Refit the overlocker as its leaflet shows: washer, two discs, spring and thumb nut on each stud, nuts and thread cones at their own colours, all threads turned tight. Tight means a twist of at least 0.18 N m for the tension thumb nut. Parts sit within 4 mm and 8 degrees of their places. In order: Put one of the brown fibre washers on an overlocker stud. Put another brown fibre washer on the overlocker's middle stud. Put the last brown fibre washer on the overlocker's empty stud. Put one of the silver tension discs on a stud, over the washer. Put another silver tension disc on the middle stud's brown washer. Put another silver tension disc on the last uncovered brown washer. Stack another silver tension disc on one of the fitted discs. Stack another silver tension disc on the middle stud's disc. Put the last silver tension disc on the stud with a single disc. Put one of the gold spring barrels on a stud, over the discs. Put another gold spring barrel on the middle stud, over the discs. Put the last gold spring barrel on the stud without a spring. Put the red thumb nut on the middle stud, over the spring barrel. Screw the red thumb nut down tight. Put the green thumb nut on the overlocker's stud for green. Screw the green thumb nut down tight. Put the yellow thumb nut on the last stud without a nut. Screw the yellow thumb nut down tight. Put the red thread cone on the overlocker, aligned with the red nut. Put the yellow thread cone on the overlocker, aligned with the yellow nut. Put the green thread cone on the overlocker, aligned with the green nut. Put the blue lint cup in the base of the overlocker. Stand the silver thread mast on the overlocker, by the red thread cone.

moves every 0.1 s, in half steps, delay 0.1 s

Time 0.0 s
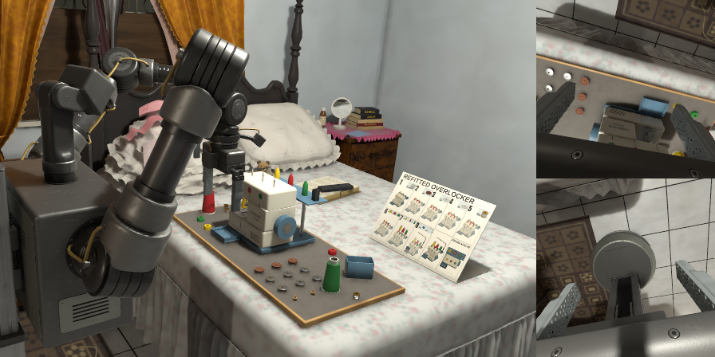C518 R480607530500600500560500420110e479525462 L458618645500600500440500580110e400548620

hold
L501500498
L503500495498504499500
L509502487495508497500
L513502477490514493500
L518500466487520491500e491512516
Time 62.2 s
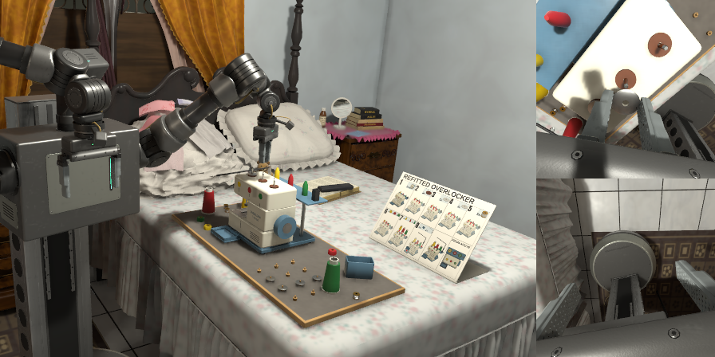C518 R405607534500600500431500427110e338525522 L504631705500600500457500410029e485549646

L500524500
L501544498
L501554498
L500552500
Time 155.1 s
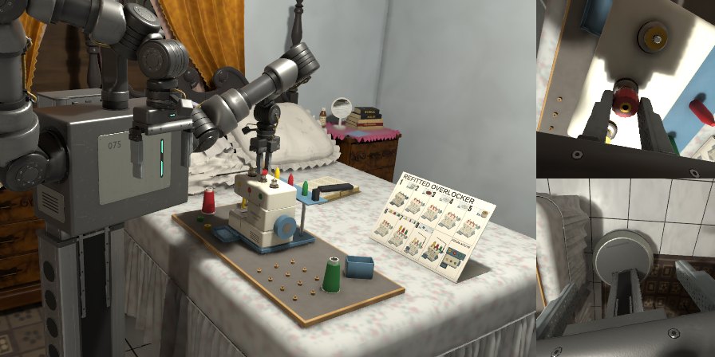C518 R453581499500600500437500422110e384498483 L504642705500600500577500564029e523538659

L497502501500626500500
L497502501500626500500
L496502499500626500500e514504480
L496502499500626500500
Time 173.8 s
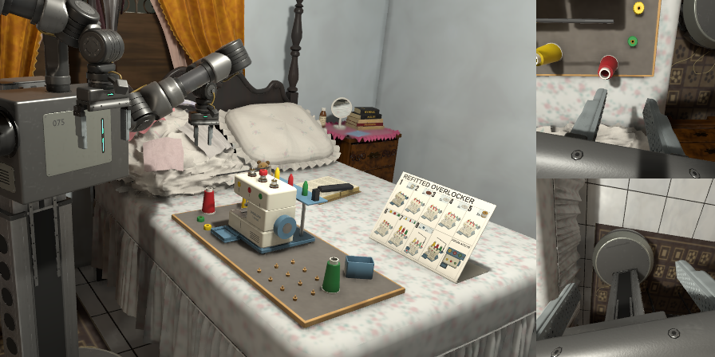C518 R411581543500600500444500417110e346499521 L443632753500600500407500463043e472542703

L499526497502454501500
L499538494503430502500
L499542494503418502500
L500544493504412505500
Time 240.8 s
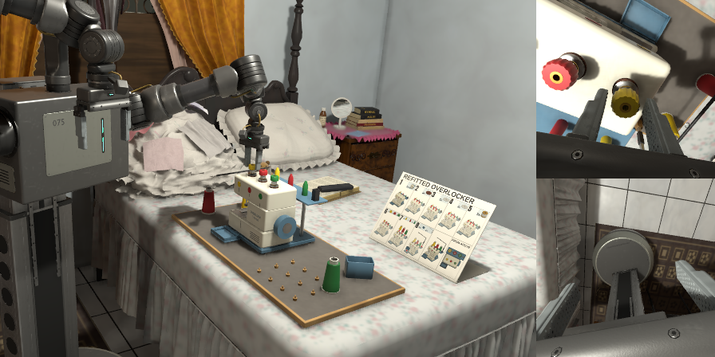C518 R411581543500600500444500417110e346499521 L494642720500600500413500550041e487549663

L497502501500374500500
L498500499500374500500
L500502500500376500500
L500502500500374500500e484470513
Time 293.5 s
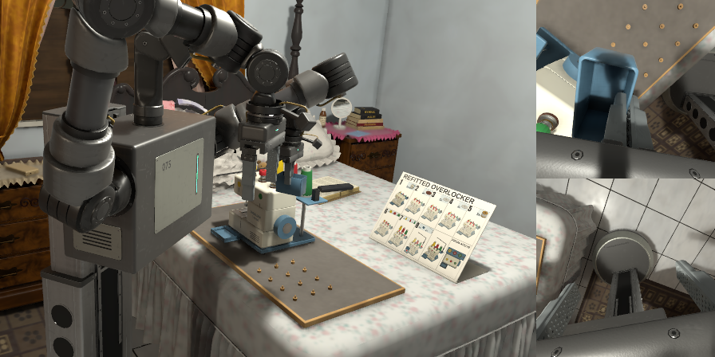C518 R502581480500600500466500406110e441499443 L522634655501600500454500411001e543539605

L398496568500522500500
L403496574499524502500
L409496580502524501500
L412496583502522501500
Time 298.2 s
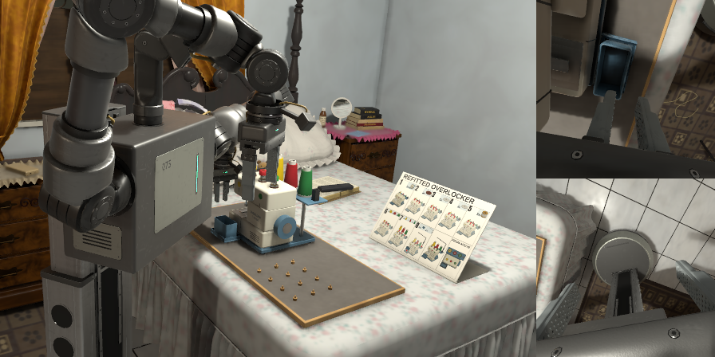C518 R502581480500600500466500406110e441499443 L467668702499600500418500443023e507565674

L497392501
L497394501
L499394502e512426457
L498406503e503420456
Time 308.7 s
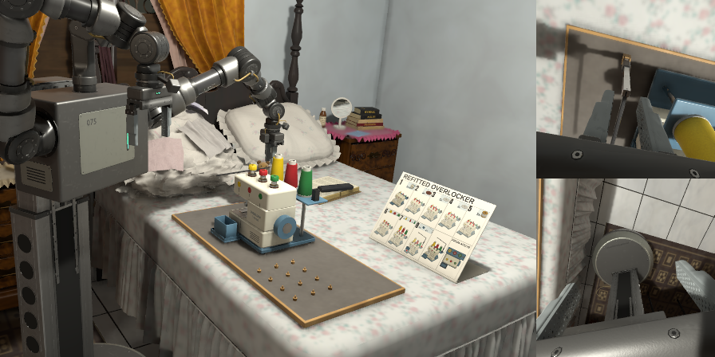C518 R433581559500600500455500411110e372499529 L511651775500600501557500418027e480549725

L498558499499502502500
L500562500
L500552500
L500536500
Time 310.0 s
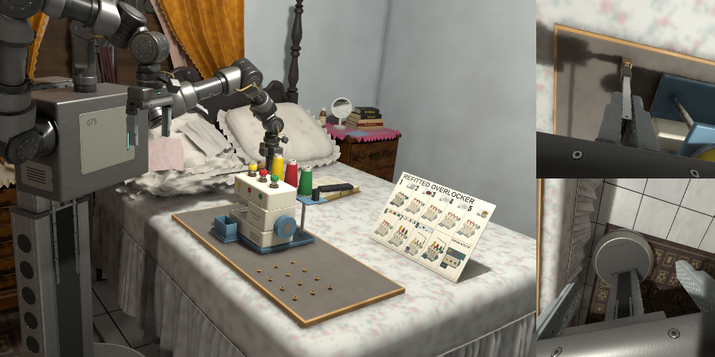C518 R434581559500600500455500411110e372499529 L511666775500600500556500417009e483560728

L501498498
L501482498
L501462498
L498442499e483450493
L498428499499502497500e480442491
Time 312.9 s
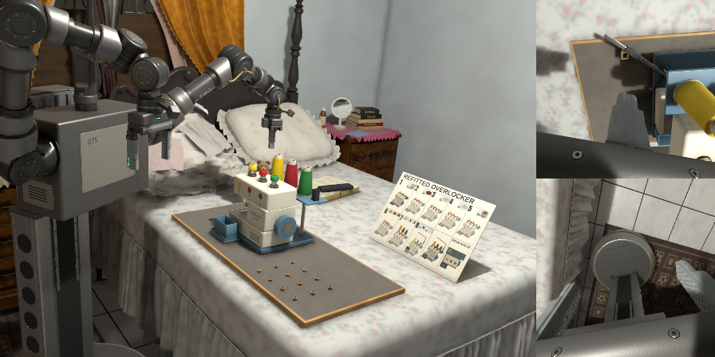C518 R434597559500600500455500411110e373514529 L511637775500600499530499405000e473549722

R500546500e496542502 L500546500e498542499
R500544500e496542502 L500546500e497540501
R500538500e494540505 L500538500e494536498
R500522500e491530506 L498522499e494524498
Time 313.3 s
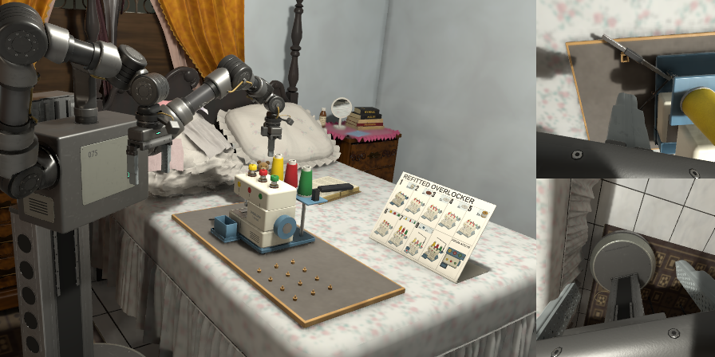C518 R434607559500600500455500411110e373525529 L511647775500600499530499405000e472560722

Le494508498
hold
L500502500
hold
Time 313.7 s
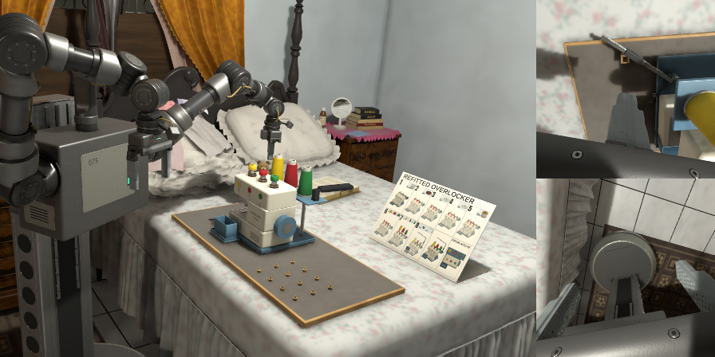C518 R433608559500600500455500411110e372527529 L511648775500600499530499405000e472561722

hold
L498478499499492502528
L498450499497482505500
L499422497495472507500
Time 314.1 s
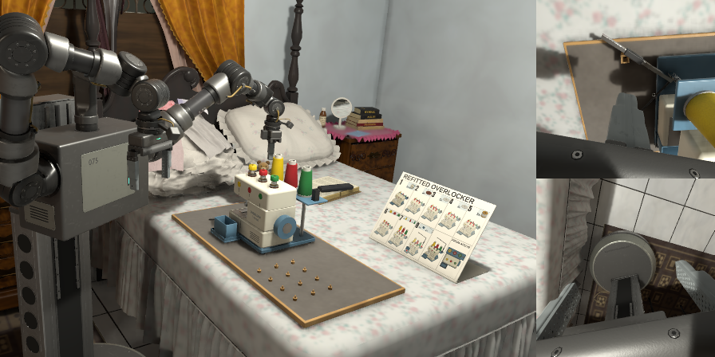C518 R434608559500600500455500411110e372527529 L511647775500600499532499405000e471560722

L497412498492466509500
L498410496492464509500
L498422496490462508500
L502452494490462508500
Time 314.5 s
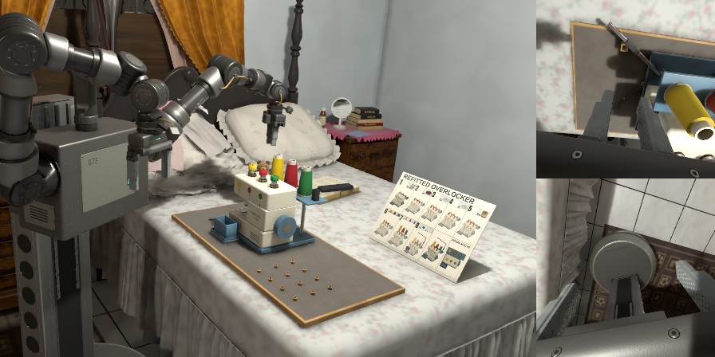C518 R434608559500600500455500411110e372527529 L511630774495600493552497414028e463555726

L503486492490462508500
L505532489490464508500
L509566487489464505500
L509590487488462504500
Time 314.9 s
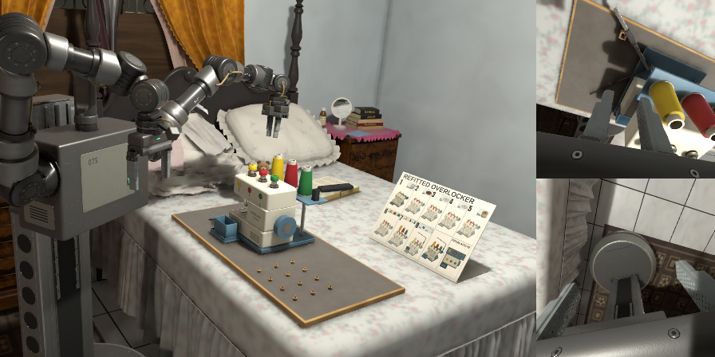C518 R433608559500600500455500411110e372527529 L511625773494599485572494431028e459556731

L508596488488462504500
L504600491489464502500
L506600492489464502500
L503600495489462502500
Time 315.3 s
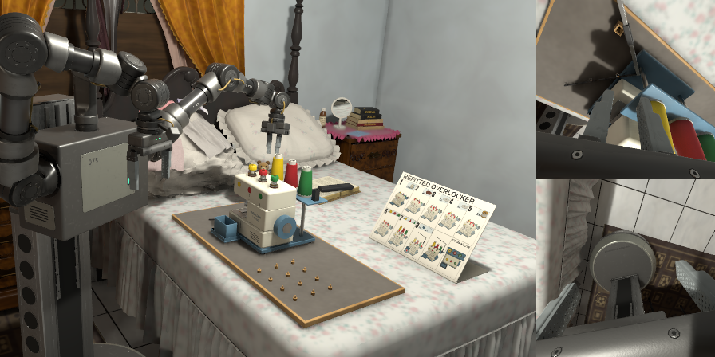C518 R434608559500600500455500411110e372527529 L513644770496597476588492453028e461564737

L502600497490462500500
L502602497489464498500
L505602493489464498500
L506604487491470499500
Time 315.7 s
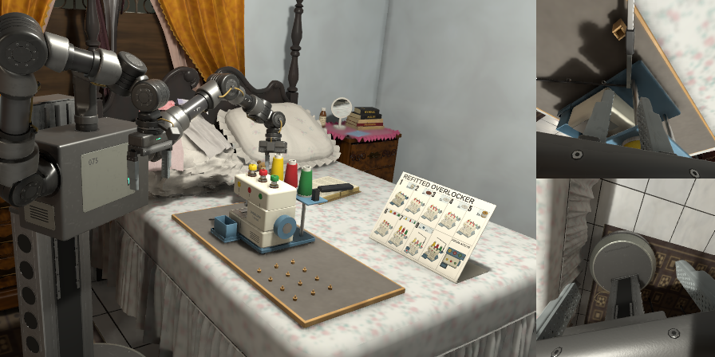C518 R434608559500600500455500411110e372527529 L514666769504594467598489481028e461577746

L506604480494478498500e514554515
L506590477496488499500e521546502
L504564481e516530499
L503534488e509514497
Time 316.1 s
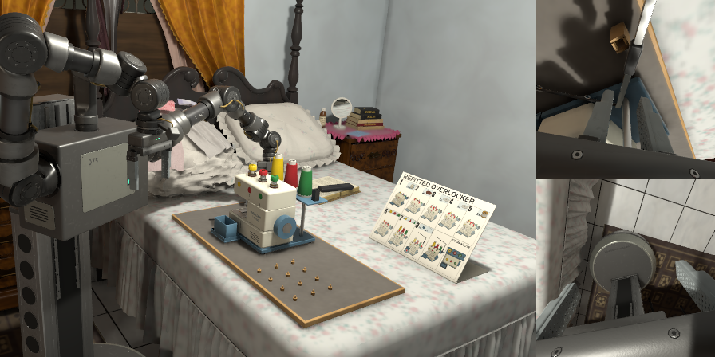C518 R434608559500600500455500411110e372527529 L515684766509593464599489495028e463586748

hold
hold
hold
hold
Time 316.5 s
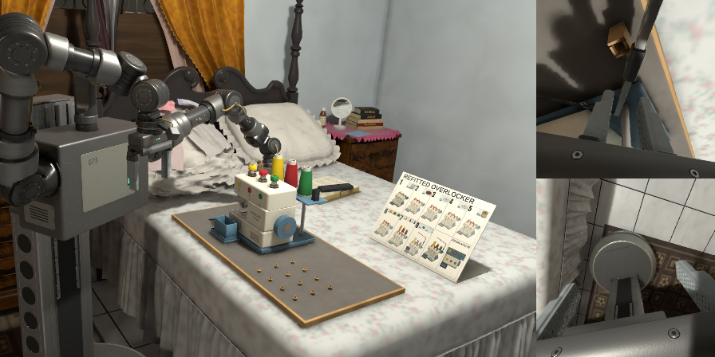C518 R434608559500600500455500411110e372527529 L515688765509593464599488495028e465588748

hold
hold
L502502497
hold
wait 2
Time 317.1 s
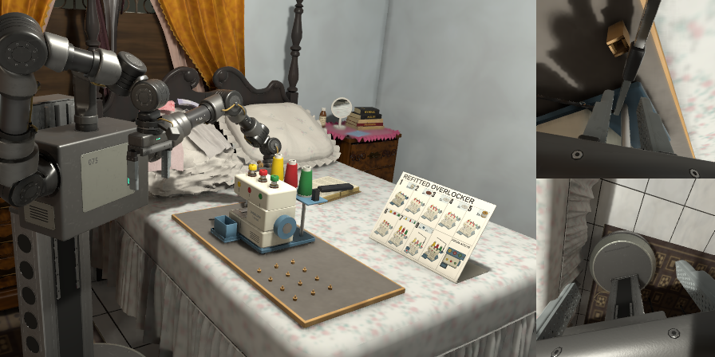C518 R434608559500600500455500411110e372527529 L515688764509593464599488495028e465588748

L501524491
L504546483
L504556481
L504546483
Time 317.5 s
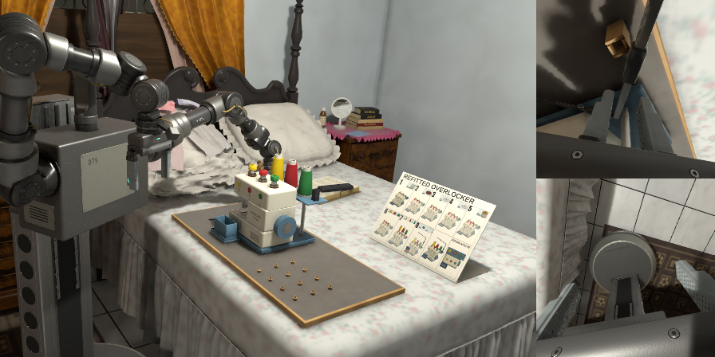C518 R433608559500600500455500411110e372527529 L516692763509593463599488495028e466591748

L502526489
L501510496
hold
L499502502500500500472
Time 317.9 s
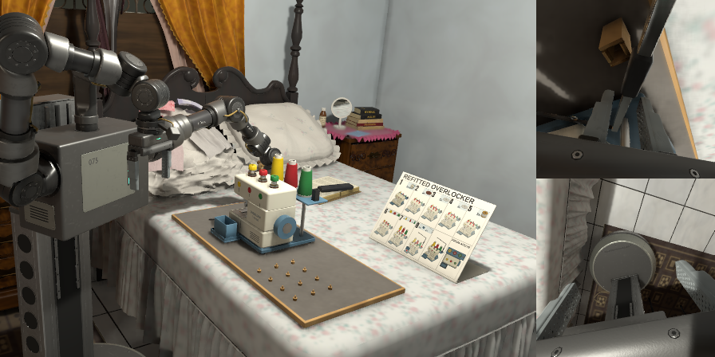C518 R434608559500600500455500411110e372527529 L516698760509593464599488495028e467594747

hold
hold
hold
hold
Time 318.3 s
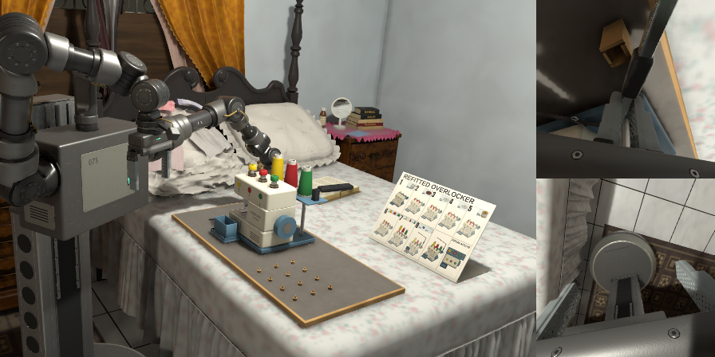C518 R434608559500600500455500411110e372527529 L516698761509593463599488495009e467594747

hold
L500500500
L499486502
L495472507
L488466514
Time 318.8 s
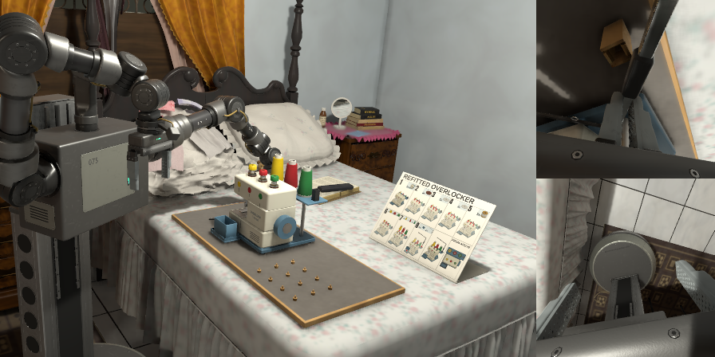C518 R434608559500600500455500411110e372527529 L516697761509593464599488495009e467594747

L479470524
L470478537
L462484544499504502500
L455492534498514503500
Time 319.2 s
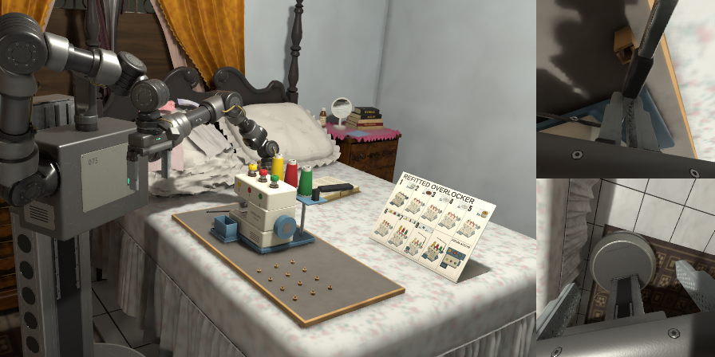C518 R434608559500600500455500411110e372527529 L511690767509593464599488495009e463590750

L454498517498524503500
L457504499498532506500
L458506491498538506500
L460506487498540506500
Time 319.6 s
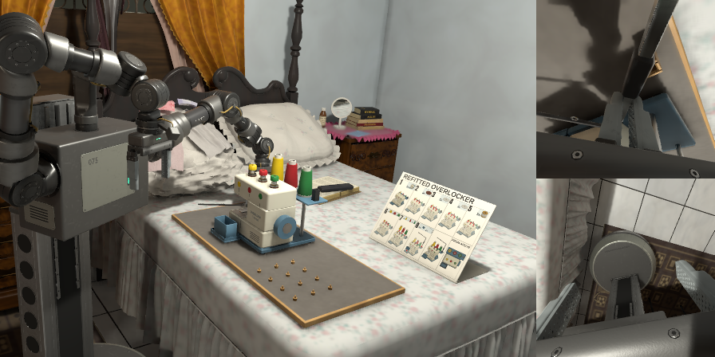C518 R434608559500600500455500411110e372527529 L503690770500592461597491477009e463590749

L459506489498540506500
L457508488497540508500
L459508489497540508500
L459506489498538506500
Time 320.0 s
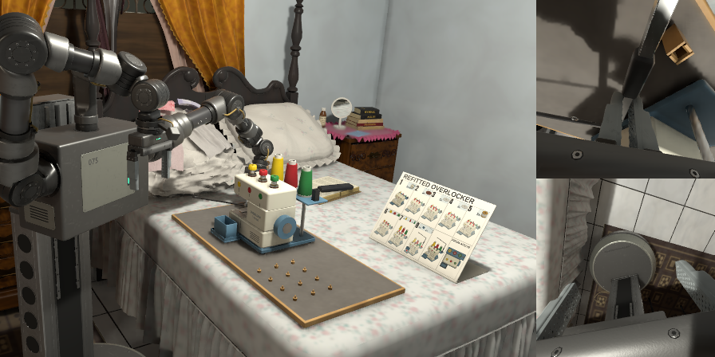C518 R434608559500600500455500411110e372527529 L495691768487592462589494454009e467590746

L459508489500538507500
L461512490500538507500
L464520490500538507500
L476534493499526504500
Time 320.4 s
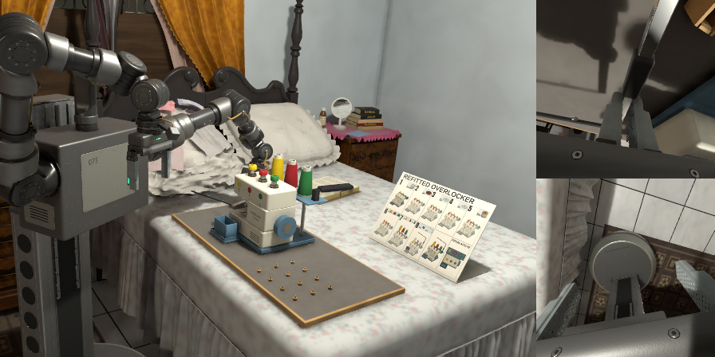C518 R434608559500600500455500411110e372527529 L486693765471590468571498430009e476591738

L489544498
L496534502
hold
L500502500
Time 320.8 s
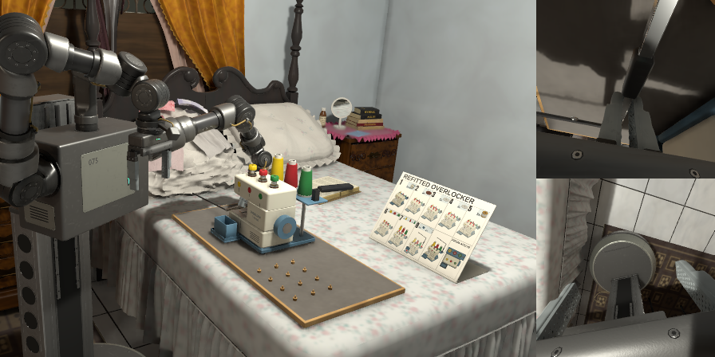C518 R434608559500600500455500411110e372527529 L484699765467589470565499424009e477595738

hold
hold
L501520498
L501538498
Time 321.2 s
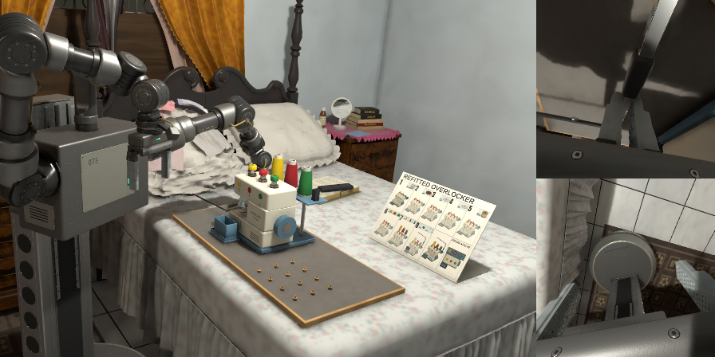C518 R434608559500600500455500411110e372527529 L484699765467590470565499424009e477595738

L500542500
L502532501500502500519
L500518500
hold
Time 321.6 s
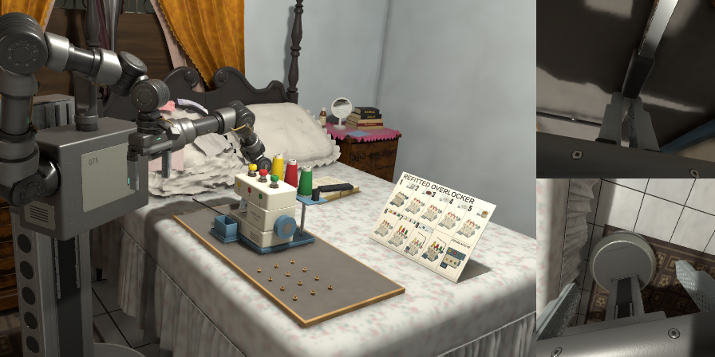C518 R434608559500600500455500411110e372527529 L484707765467589470565498424009e478601739

hold
hold
hold
L500498500
L500476500
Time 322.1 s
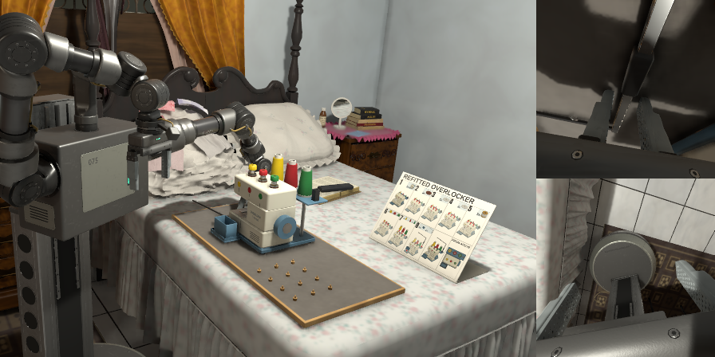C518 R434608559500600500455500411110e372527529 L484707765467589470565499424028e478601739

L500446500
L498418499
L498400499
L498392499
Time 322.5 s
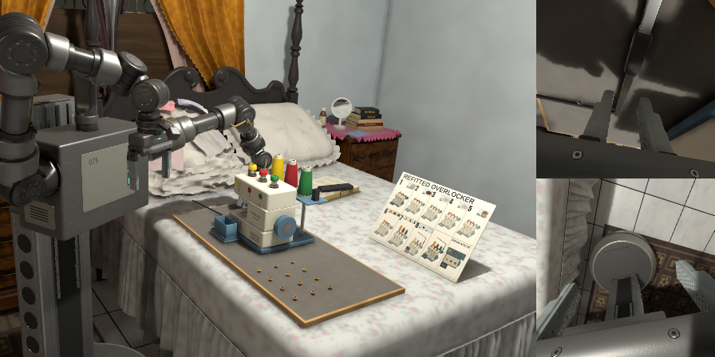C518 R434608559500600500455500411110e372527529 L484697765467590470565498424028e477593737

L500394500
L498414499
L497438501
L500466500
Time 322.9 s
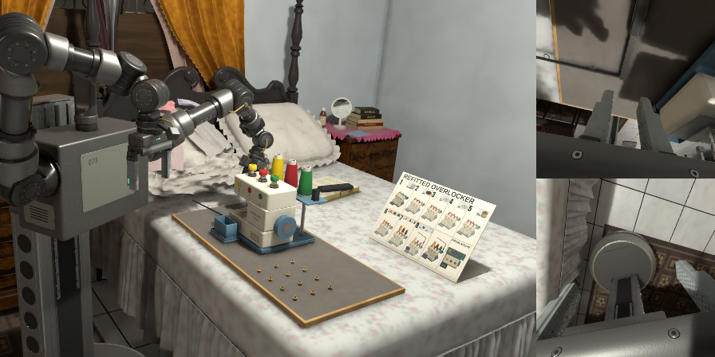C518 R434608559500600500455500411110e372527529 L484676764467590470565498424028e475578733

L500488500
hold
hold
hold
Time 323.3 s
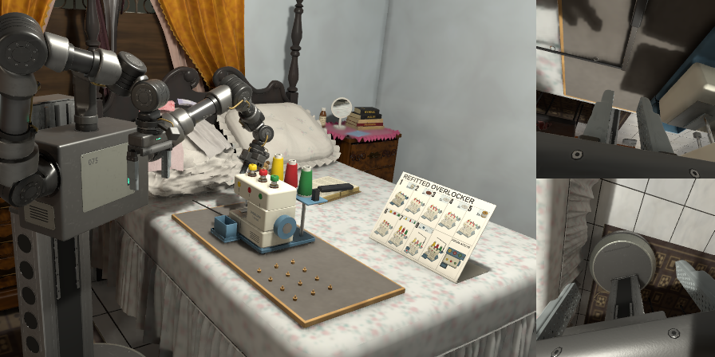C518 R434608559500600500455500411110e372527529 L484672765467590470565498424028e473575733

R498500499 L500500500
R498492499e496488502 L500492500e499484497
R500480500e496476502 L500482500e499472497
R500470500e499464502 L500470500e499460497
R498460499e498456503 L498460499e499452497
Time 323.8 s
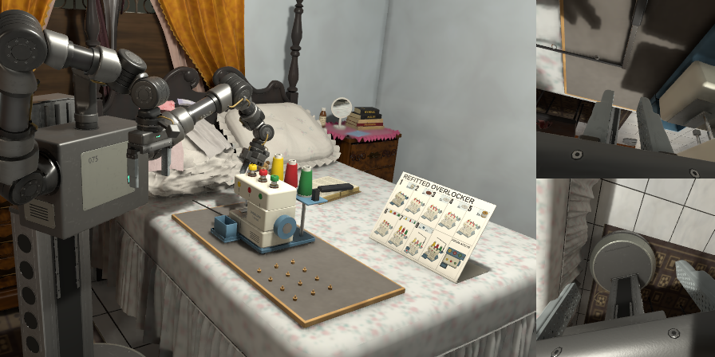C518 R434605559500600500455500411110e372523529 L484669765467589470565499424028e473571733

R498450499e495452504 L500448500e498446496
R500446500e494450505 L500446500e498444496
R500450500e495452504 L500450500e497446498
R500454500e498452503 L500454500e497448498
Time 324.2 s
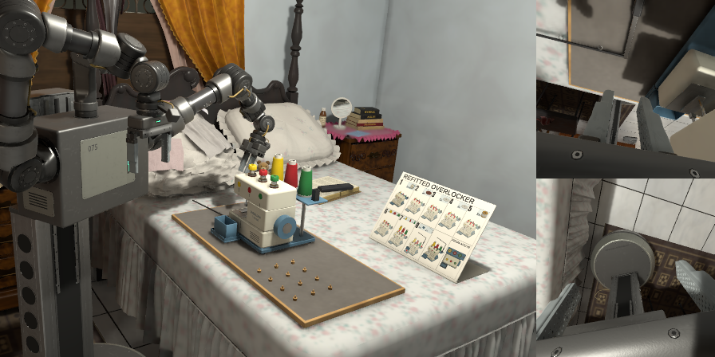C518 R433596559500600500455500411110e372516530 L484660765467590470565499424028e473564733

R500458500e498454503 L500456500e499450497
R500458500e498454503 L500456500e499450497
R498460499e499454502 L500458500e499452497
R498458499e497454501 L500458500e499450497
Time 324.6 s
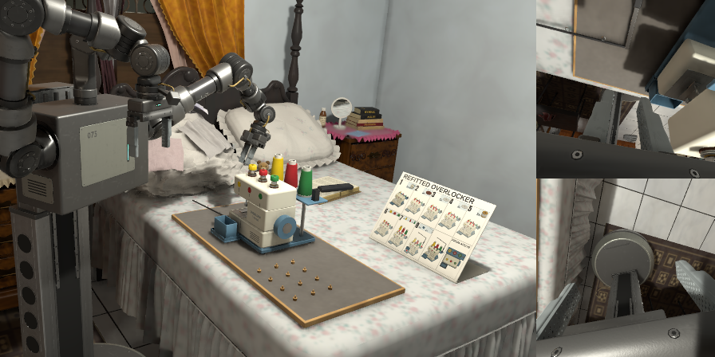C518 R434587559500600500455500411110e371507530 L484650765467590470565499424028e473554733

R500456500e497454501 L500456500e499450497
R500456500e498454503 L499456497e499450497
R500456500e498454503 L500456500e499450497
R498458499e498454503 L500458500e498450499
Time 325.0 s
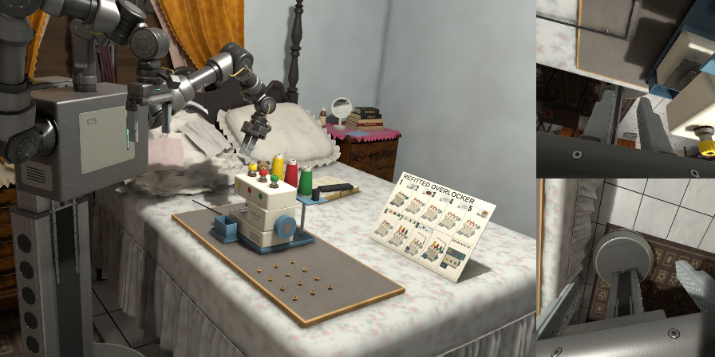C518 R434576559500600500455500411110e371495530 L484640764467589470565499424028e473543732

R498460499e499454502 L500458500e498452499
R498460499e499454502 L498458499e499452497
R500456500e498454503 L500456500e499450497
R500456500e498454503 L500458500e499450497
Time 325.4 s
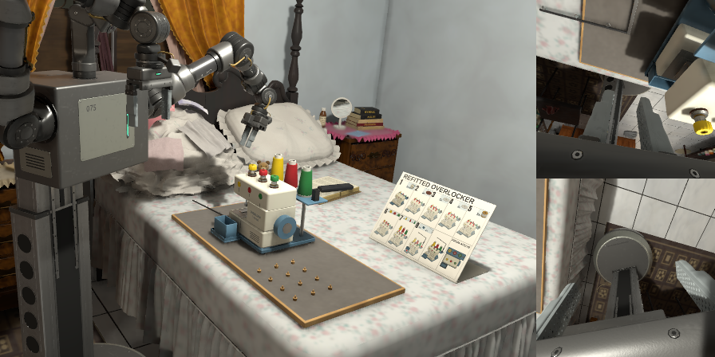C518 R433569559500600500455500411110e371488530 L484632765467589470565499424028e473536733

R500458500e498454503 L500458500e499450497
R500464500e500456500 L498464499e501454498
R500474500e504458498 L500472500e503462499
R500486500e502472497 L500484500e503474499
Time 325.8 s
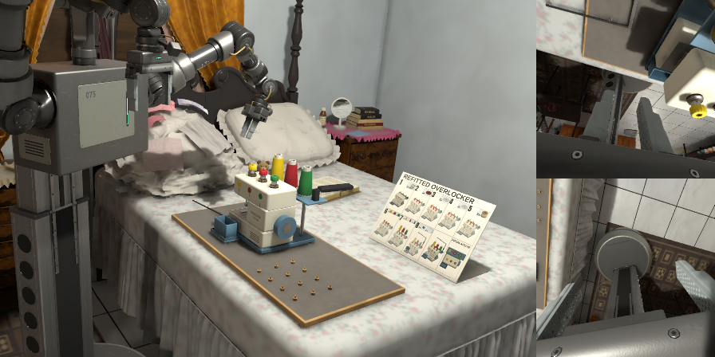C518 R434559559500600500455500411110e372477530 L484623764467590470565499424028e473525733

hold
hold
R498500499
hold
